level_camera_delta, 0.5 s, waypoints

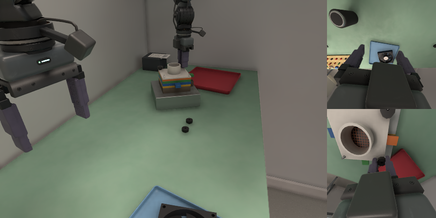R 85 302 950, 0 100 0, -43 0 90, 24. L -178 185 280, 0 100 0, 53 0 85, 94. Base. Camera 453, -1 50 87, 100 2 0

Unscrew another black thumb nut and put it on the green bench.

R500500500500370500493 L500500500 B500500500
